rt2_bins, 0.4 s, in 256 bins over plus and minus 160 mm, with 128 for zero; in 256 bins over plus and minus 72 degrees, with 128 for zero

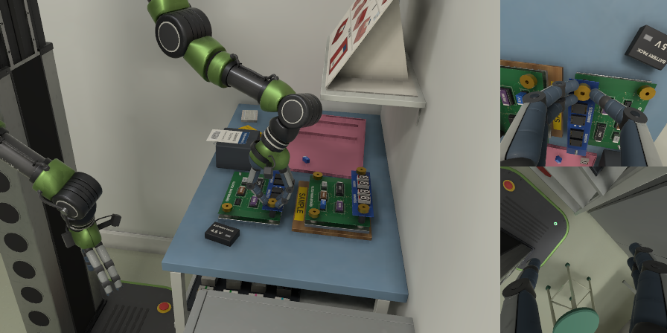R 147 -205 723, 26 -13 -96, 70 -65 28, 126, tips 0 -75 146, 12 74 147, -12 74 147. L 519 -43 873, 9 -1 -100, -100 1 -9, 16, tips 0 17 145, 12 -16 146, -12 -15 146. Base. Camera 601 -959 1503, -13 85 -51, 99 15 2

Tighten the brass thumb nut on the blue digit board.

0 128 128 128 128 128 128 0 128 128 128 128 128 128 128 128 128 129 129 128 128 128 48 253 128 128 128 128 128 128 128 128 128 128 128 128
